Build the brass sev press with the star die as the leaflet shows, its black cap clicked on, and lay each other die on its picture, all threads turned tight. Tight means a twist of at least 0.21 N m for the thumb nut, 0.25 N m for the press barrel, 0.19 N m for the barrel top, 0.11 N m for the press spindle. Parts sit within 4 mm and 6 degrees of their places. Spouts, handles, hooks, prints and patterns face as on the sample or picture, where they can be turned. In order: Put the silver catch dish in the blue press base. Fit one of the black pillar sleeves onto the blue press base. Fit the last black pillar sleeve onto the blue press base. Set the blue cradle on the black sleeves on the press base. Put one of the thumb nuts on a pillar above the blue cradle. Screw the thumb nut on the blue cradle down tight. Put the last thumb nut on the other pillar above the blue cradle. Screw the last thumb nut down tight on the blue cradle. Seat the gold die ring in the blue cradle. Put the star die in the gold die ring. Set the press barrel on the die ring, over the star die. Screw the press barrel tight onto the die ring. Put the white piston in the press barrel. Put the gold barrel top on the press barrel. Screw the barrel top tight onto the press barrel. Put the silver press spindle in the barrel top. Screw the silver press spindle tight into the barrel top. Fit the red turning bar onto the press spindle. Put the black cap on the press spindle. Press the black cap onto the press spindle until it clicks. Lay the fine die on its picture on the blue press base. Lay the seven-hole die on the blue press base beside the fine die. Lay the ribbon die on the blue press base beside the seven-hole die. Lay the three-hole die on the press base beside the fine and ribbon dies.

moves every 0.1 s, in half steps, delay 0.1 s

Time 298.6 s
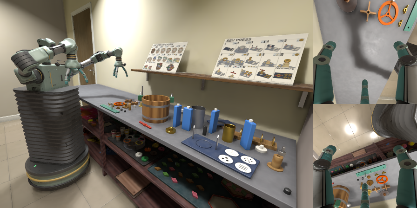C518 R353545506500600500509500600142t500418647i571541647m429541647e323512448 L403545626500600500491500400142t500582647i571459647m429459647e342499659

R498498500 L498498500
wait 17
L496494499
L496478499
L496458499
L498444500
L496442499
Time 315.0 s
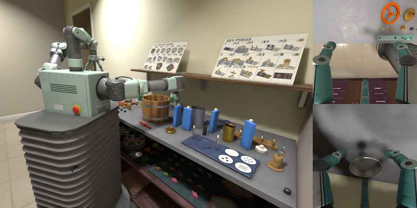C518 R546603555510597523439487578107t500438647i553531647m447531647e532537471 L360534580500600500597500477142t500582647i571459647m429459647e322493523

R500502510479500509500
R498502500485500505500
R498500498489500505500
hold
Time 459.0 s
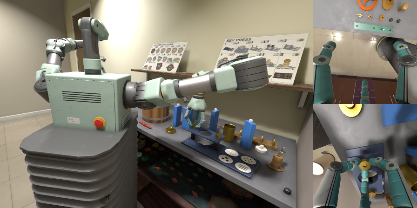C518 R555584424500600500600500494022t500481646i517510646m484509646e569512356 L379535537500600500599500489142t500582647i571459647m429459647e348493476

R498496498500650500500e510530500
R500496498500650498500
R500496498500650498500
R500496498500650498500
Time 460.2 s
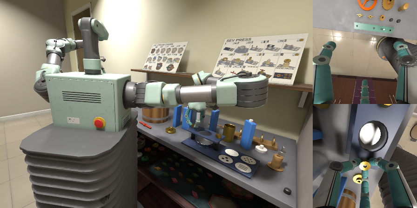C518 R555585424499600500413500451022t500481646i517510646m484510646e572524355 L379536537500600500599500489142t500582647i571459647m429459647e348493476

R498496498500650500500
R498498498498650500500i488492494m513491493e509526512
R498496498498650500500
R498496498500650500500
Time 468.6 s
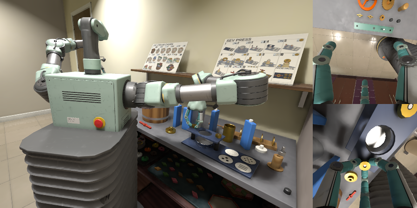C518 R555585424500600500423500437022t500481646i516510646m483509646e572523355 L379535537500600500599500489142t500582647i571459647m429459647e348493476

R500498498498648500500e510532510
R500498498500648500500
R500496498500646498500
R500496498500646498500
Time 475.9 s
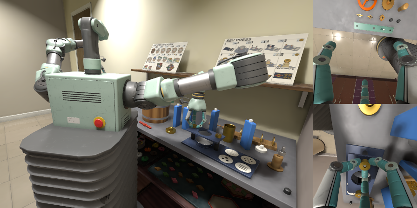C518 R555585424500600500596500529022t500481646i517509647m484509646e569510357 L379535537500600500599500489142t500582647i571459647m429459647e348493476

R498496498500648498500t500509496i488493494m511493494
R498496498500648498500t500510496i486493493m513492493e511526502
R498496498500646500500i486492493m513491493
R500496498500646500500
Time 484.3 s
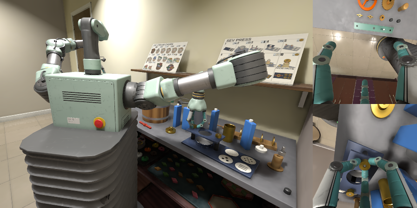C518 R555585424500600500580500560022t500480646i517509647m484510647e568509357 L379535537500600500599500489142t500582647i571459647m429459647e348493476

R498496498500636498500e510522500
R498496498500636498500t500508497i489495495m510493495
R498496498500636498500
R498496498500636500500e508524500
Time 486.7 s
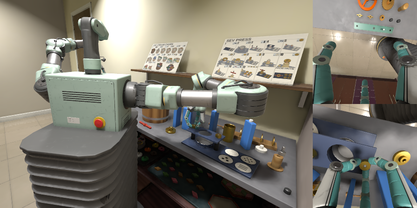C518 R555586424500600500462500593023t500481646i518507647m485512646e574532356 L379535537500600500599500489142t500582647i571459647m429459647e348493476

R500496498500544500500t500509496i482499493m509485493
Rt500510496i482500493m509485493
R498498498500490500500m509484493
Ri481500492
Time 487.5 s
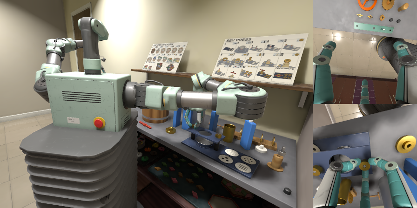C518 R555586424500600500490500599022t500481646i516508646m484510646e574534357 L379535537500600500599500489142t500582647i571459647m429459647e348493476

R500496498500504500500t500519490i473492484m521479484
R500496498500510500500t500520489i472491483m522479483
R500496498500516500500i472491483
R500496498502520500500m522479483
R500496498502522500500
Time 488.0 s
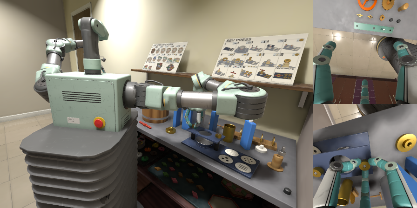C518 R555586424500600500495500600021t500481646i516508646m485510646e574534357 L379535537500600500599500489142t500582647i571459647m429459647e348493476

R500496498500522500500
R500496498500522500500
R500496498500522500500
R500496498500522498500i471492483m521478483
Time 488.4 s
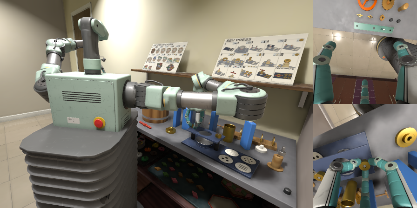C518 R555586424500600500507500600021t500481646i516508646m485510646e574534356 L379535537500600500599500489142t500582647i571459647m429459647e348493476

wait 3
Rm520477483
hold
Rt500515493i479491488m518485488
Rt500505498i492498497m506493497
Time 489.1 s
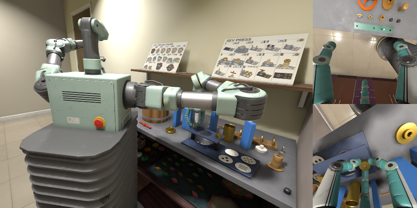C518 R555586424501600500515500599021t500481646i517507646m485510646e574534357 L379535537500600500599500489142t500582647i571459647m429459647e348493476

Rt500499500i500501500m499500500
Rt500498500i501502500m498501500
Rt500497500i502502500m497501500
R498498498t500496500i502503500m496501500
Rt500494500i505505500m494502500
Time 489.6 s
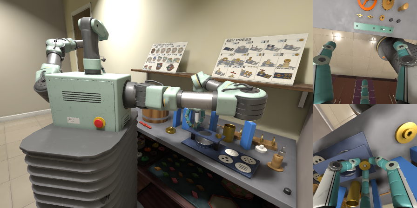C518 R555585424501600500515500599026t500478646i519509647m483512647e574534357 L379535537500600500599500489142t500582647i571459647m429459647e348493476

Rt500496500i504504500
Rm496501500
hold
hold
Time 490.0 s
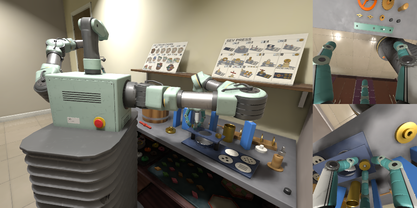C518 R555586424501600500516500599038t500473646i524513647m477514647e574534357 L379535537500600500599500489142t500582647i571459647m429459647e348493476

hold
R509464504502498500500t500491500i507505500m492504500
R523432513505494497500t500483500i514509500m485508500
R548406522508488490500t500476500i520512500m479512500
R568404530511484485500t500474500i523514500m477514500e506476519
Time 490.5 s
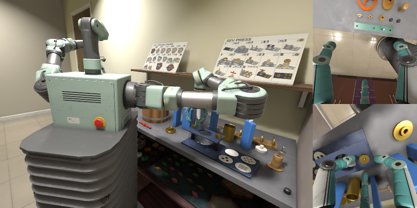C518 R558579425501600502514498599059t500462646i532519647m467518647e574533357 L379535537500600500599500489142t500582647i571459647m429459647e348493476

R588414536514482479500t500480500i518511500m482511500e504474518
R601426539515482476500t500489500e503478514
R610442541518482471500e502486508
R614452542520482469500
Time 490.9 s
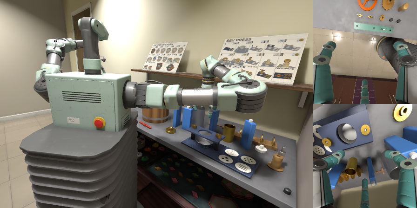C518 R574565432513599510502490599106t500439647i552531647m447531647e575529360 L379536537500600500599500489142t500582647i571459647m429459647e348493476

R615464546521480467500
R616474550523480466500
R613486557525480466500
R610498564525478466500
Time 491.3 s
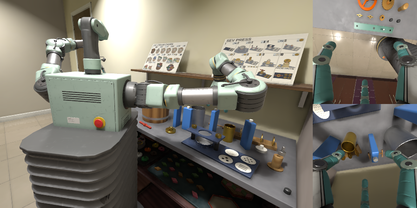C518 R594559441528593525488478597107t500438647i553531647m446531647e575528360 L379535537500600500599500489142t500582647i571459647m429459647e348493476

R606514571525476466500
R597530579523472466500
R582548584522468469500
R567562590518462471500
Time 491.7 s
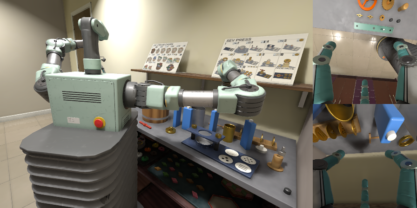C518 R614562454541581542468470590108t500438647i553531647m446531647e576533362 L379535537500600500599500489142t500582647i571459647m429459647e348493476

R551574593515458476500
R538580596514456479500
R522584600513454483500
R506584601511450487500
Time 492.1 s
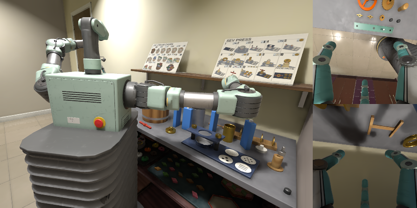C518 R623574471539571558443469576108t500438647i553531647m446531647e579537368 L379535537500600500599500489142t500582647i571459647m429459647e348493476

R490580605507448492500
R478574605503448497500
R462560605497450505500
R448546598490452508500
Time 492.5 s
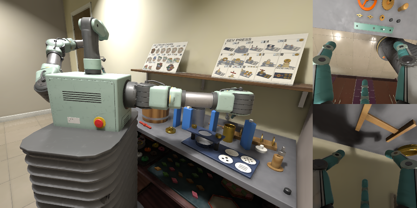C518 R622589489522568570422469554108t500438647i553531647m446531647e582540381 L379535537500600500599500489142t500582647i571459647m429459647e348493476

R440536581478460511500
R442532560468470511500
R451526538461484509500
R460518521460494505500
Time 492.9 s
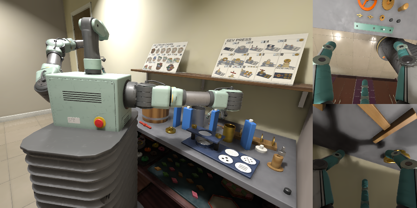C518 R613595502503576565414469540108t500438647i553531647m446531647e583542399 L379535537500600500599500489142t500582647i571459647m429459647e348493476

R469512509466500502500
R476508503473502500500e492490549
Re497492531
hold
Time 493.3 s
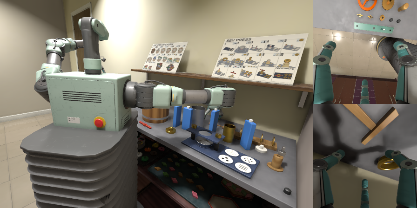C518 R607599505500589546413477544108t500438647i553531647m446531647e581542411 L379535537500600500599500489142t500582647i571459647m429459647e347493476

hold
hold
hold
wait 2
R484502503488500501500
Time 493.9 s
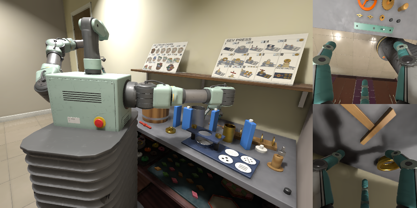C518 R607600505500589545413477545108t500438647i553531647m446531647e581541412 L379535537500600500599500489142t500582647i571459647m429459647e348493476

R471508507475500499500
R460512513463502500500
R460514513457504499500
R460512515453504500500
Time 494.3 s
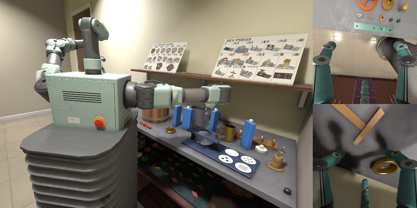C518 R602602506500595532414484548108t500438647i553531647m446531647e580540418 L379535537500600500599500489142t500582647i571459647m429459647e348493476

R456510516453508500500
R446504522459524501500
R435500529470542503500
R438498532482550502500
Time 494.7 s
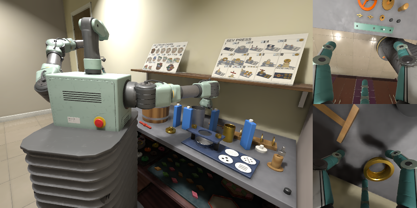C518 R595604509500600506418497558108t500438647i553531647m446531647e573538436 L379535537500600500599500489142t500582647i571459647m429459647e348493476

R451498529492546502500
R471498517498530500500
R487496507
R496496499500504500500
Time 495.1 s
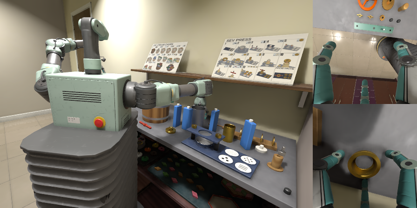C518 R587604513500600500435500576108t500438647i553531647m446531647e567538445 L379535537500600500599500489142t500582647i571459647m429459647e347493475

hold
hold
Rt500508500i498498500m503498500
Ri497498500
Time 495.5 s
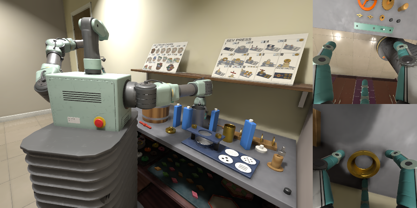C518 R587604513500600500436500576107t500438647i553531647m446531647e567538446 L379535537500600500599500489142t500582647i571459647m429459647e347493475

Rm503498500
Rt500501500i496498500m503498500
Ri496498500m504498500
Ri496498500
Rt500501500i496498500m504498500
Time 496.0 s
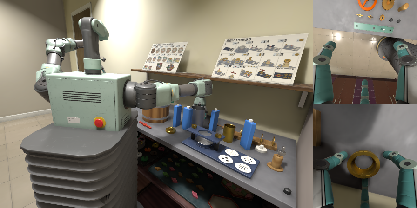C518 R587604513500600500435500576095t500445647i548528647m451528647e567538446 L379535537500600500599500489142t500582647i571459647m429459647e347493475

Rt500502500i496498500m504498500
Rt500503500i496498500m504498500
Ri496497500m504498500
Rt500503500i496497500m504498500
Rt500504500i496497500m504497500
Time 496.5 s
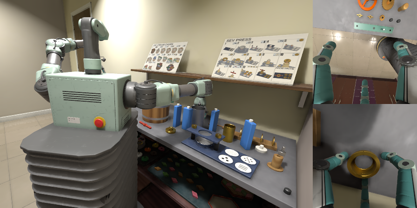C518 R587604513500600500435500576086t500448647i544526647m456526647e567538446 L379535537500600500599500489142t500582647i571459647m429459647e347493475

Rt500505500i496498500m504497500
Rt500505500i496498500m504497500
Rt500500499i496498500m504497500
Rt500499500i496497500m505497500
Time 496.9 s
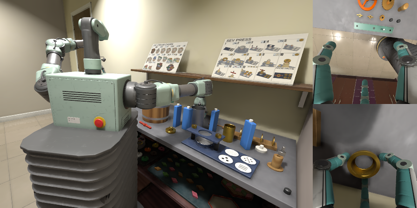C518 R587604513500600500435500576076t500452647i539523647m461523647e567538446 L379535537500600500599500489142t500582647i571459647m429459647e347493475

Rt500501500i499500500m501500500
Rt500506500i494496499m506497499
Rt500512499i488493497m512494497
Rt500514497i483490495m517490495
Rt500513498
Ri484491496
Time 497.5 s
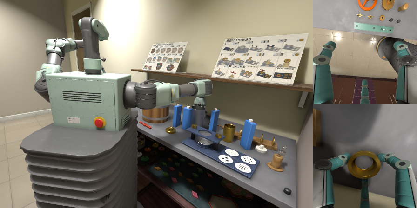C518 R587605513500600500435500576071t500454647i537521647m463521647e567538446 L379535537500600500599500489142t500582647i571459647m429459647e347493475

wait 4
R497492497
hold
hold
hold
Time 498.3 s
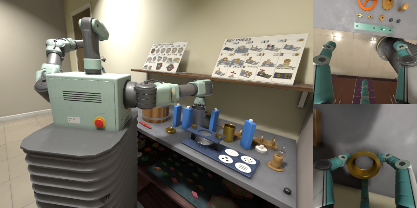C518 R587604513500600500435500576071t500454646i536521646m464521646e567538445 L379535537500600500599500489142t500582647i571459647m429459647e347493475

R499494506509500496500
R501492514517500492500
R504492518523500491500
R504490518523498491500
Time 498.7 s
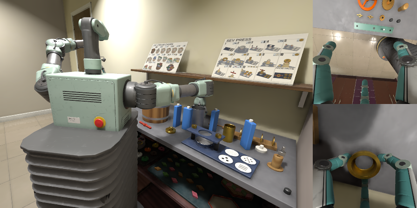C518 R588604515502600506435497576071t500454646i536521646m464521646e568538444 L379535537500600500599500489142t500582647i571459647m429459647e347493475

R504490518525498490500
R502488520526498490500
R504488520526498490500
R505486521526498490500i484493496m515491496
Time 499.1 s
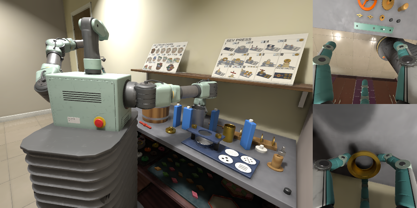C518 R589603519508598520434490575071t500454646i536521646m464521646e572539438 L379535537500600500599500489142t500582647i571459647m429459647e347493475

R505486521528498490500
R505482521530498489500e514506472
R504480520532498489500e516506470
R504476520536498486500e513506468
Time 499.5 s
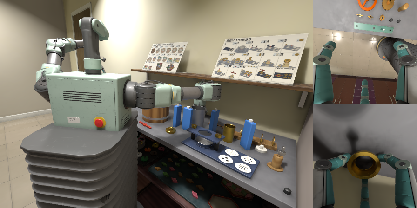C518 R590602523513593534433483572071t500454646i536521646m464521646e574540433 L379535537500600500599500489142t500582647i571459647m429459647e347493475

R504476520539496483500
R506474517541494481500
R508470510542490476500
R514466499539486471500
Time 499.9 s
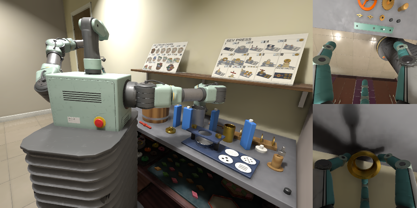C518 R592598528521580556429473565071t500454646i536521646m464521646e577542425 L379535537500600500599500489142t500582647i571459647m429459647e347493475

R523456476530480459500
R532446452517474447500
R537432426501468438500
R533422409487466433500
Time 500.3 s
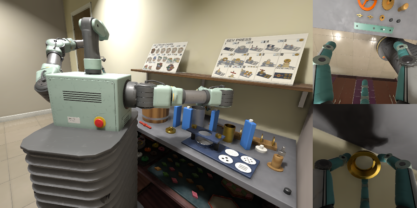C518 R597590524531563571415484551070t500454646i536521646m464521646e581543414 L379535537500600500599500489142t500582647i571459647m429459647e347493475

R524416398477464435500
R511414393471464443500m516492497
R500416389467466454500
R487418388464468465500
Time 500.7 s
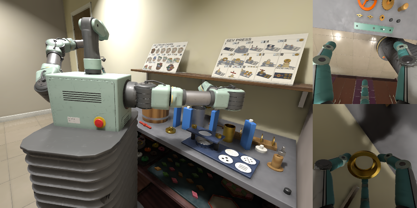C518 R601576507538559571408523531070t500454646i536521646m464521646e583541397 L379535537500600500599500489142t500582647i571459647m429459647e347493476

R475426387464470475500
R464432385464470484500
R452440384464472494500e495504448
R441448384461472500500e493506461
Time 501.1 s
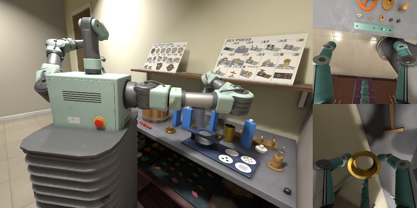C518 R597564487536568564409541507070t500455647i536522646m464522647e582540382 L379535537500600500599500489142t500582647i571459647m429459647e348493476

R436460385461474507500e495506468
R433470384461474509500
R435486381459476511500
R437498381459476511500
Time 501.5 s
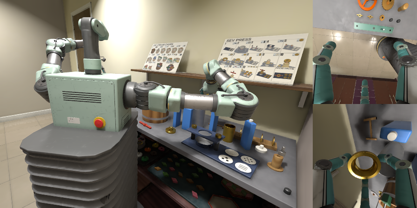C518 R587559467525582552409538484070t500455647i536522646m464522647e581541375 L379535537500600500599500489142t500582647i571459647m429459647e348493476

R442514380459476511500
R446526379459476511500e485496450
R453536379459476511500e480494445
R455542381459474509500e478494437
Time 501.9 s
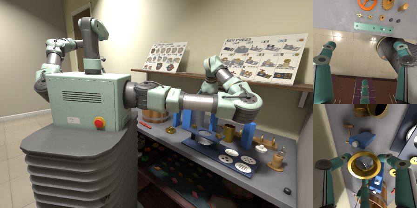C518 R577562446514593534411527463070t500455647i536522646m464522647e578540366 L379535537500600500599500489142t500582647i571459647m429459647e348493476

R459550382461474509500e473492432
R462554385463474508500
R466554395465476508500
R469552407469478507500
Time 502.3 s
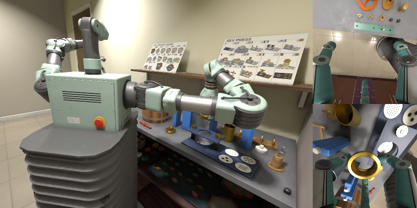C518 R570572425506599513417512446071t500455647i536522646m463522647e573539354 L379535537500600500599500489142t500582647i571459647m429459647e348493476

R475542426477482505500
R479532443482488504500
R488516466490492502500
hold
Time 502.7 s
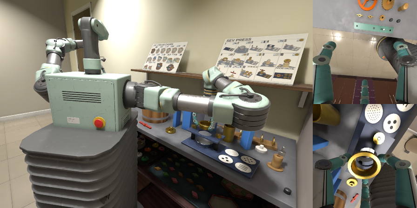C518 R566579412502600500423501436071t500455647i536522646m463522647e568537345 L379535537500600500599500489142t500582647i571459647m429459647e348493476

hold
hold
hold
R498496498
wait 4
R498498500
hold
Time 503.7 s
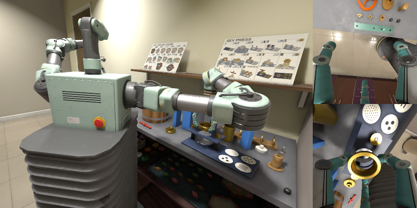C518 R566580411501600499424500435071t500455647i536522646m463522647e567536343 L379535537500600500599500489142t500582647i571459647m429459647e348493476

hold
hold
R500510498502500502500e500514500
R502524498506500501500e496526491
R501528496
